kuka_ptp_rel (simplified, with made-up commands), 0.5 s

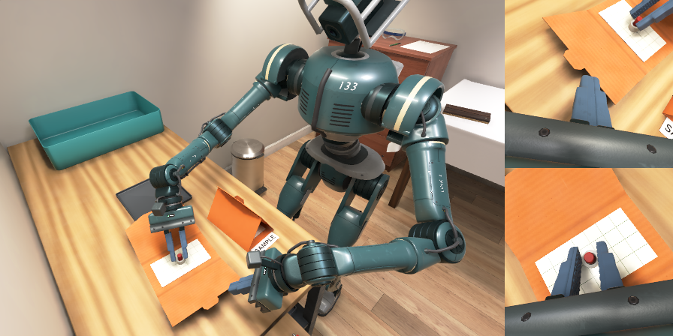R joints 52 15 -42 63 -115 66 -37, 629 -50 32, 29 57 -76, 88 -47 -1, 20. L joints 45 36 -40 85 -105 60 -30, 597 142 76, 42 -62 -66, -82 -57 1, 0. Torso joints 378. Base. Camera 791 403 658, -54 -58 -61, -72 69 -1

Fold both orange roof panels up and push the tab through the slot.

R: PTP_REL {A1 -1.20, A2 5.50, A3 2.92, A4 10.63, A5 -0.31, A6 4.22, A7 6.34}
R: GRIP(0.0)
L: PTP_REL {A1 0.12, A2 0.03, A3 0.01, A4 0.11, A5 -0.01, A6 0.13, A7 0.16}
L: GRIP(0.4)
SET_torso({t1 -1.3})
